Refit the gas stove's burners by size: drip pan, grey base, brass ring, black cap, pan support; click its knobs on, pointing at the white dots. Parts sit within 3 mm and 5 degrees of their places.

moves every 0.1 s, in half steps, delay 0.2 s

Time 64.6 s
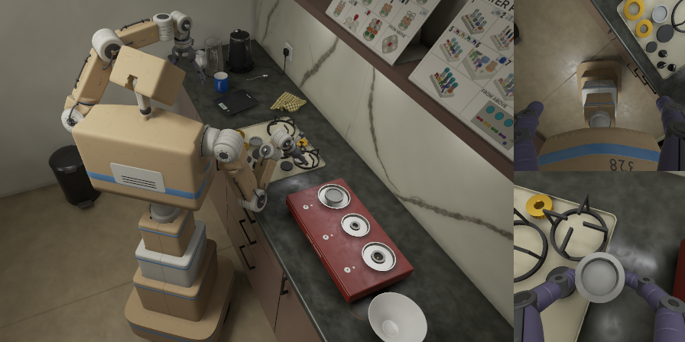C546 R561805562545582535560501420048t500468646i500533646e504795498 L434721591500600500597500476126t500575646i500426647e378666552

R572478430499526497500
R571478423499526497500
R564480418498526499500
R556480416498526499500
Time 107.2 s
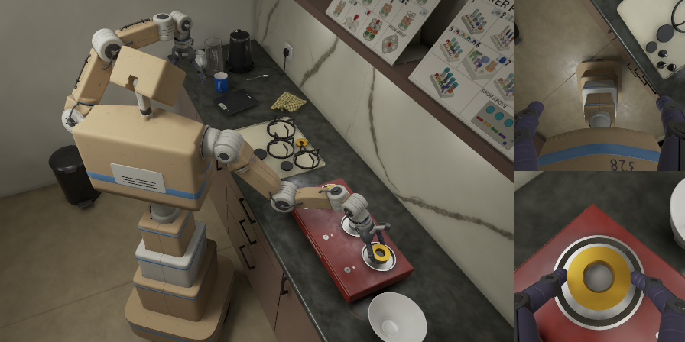C546 R619806444552582475456500410073t500454646i500544646e531776484 L434721591500600500597500476126t500575646i500426647e378666553

Ri500501500
hold
hold
R497484501
R496470505t500505500i500495500
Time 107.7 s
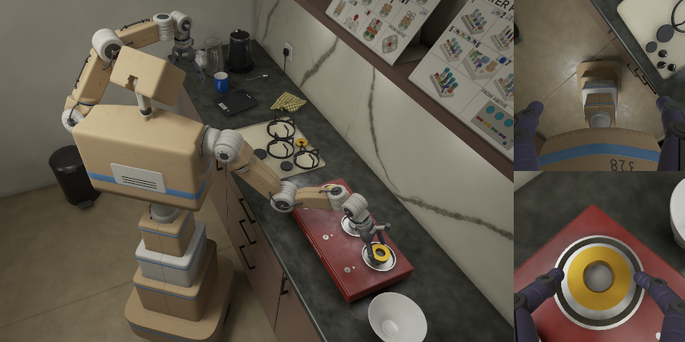C546 R619806444552582475456500410080t500451646i500548647e531776484 L434721591500600500597500476126t500575646i500426647e378666553

R490452515500498500500
R486438533500494500500
R478442563500490500500t500501500i500496500
R470458585500486500500t500509500i500484499
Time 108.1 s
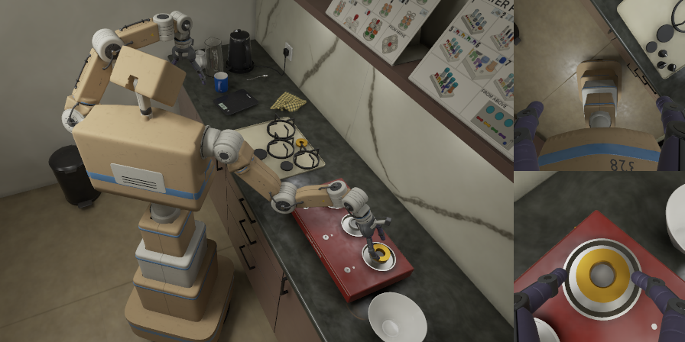C546 R618797448552582476458500409072t500456646i500544646e531776481 L434721591500600500597500476126t500575646i500426647e378666553

R465478599500482500500t500504500i500493500
R466492601502482501500t500499500i500503500
R466500601502480501500
R464504601502478501500i500507500
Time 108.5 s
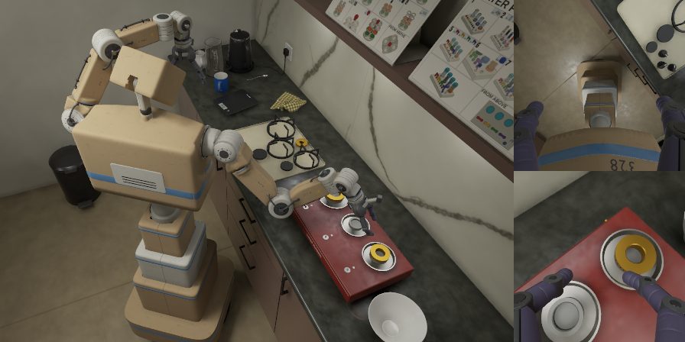C546 R612792469555581482469499405059t500460646i500536646e526779477 L434721591500600500597500476126t500575646i500426647e378666553

R463504604502478501500t500499500
R465504603502478501500
R465504603502476501500
R466504601502476501500
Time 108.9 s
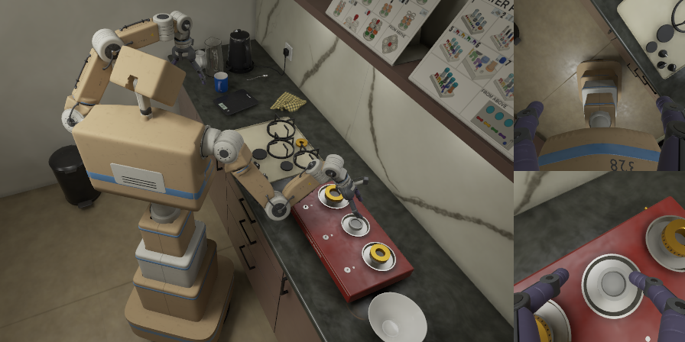C546 R605793491557582490484499401070t500456646i500543646e523782477 L434721591500600500597500476126t500575646i500426647e378666553

R465504605502474501500
R465502603502474501500
R465502603502474501500
R466502601502474501500
